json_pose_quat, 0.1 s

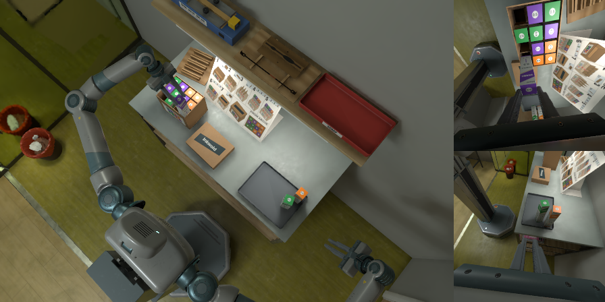R 525 -507 263, -2 57 -82, 100 4 0, 16. L 565 401 323, 1 -51 -86, 100 3 0, 41. Base. Camera 275 -261 1723, 17 22 -96, 68 -74 -5
{"right": {"position": [0.525, -0.507, 0.263], "rotation": [0.216, -0.660, -0.688, -0.209], "gripper": 0.016}, "left": {"position": [0.565, 0.401, 0.323], "rotation": [0.188, 0.670, 0.694, -0.184], "gripper": 0.041}, "base": [0.000, 0.000, 0.000]}

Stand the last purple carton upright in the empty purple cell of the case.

{"right": {"position": [0.524, -0.508, 0.263]}, "left": {"position": [0.563, 0.399, 0.302], "rotation": [0.187, 0.667, 0.696, -0.187], "gripper": 0.038}}
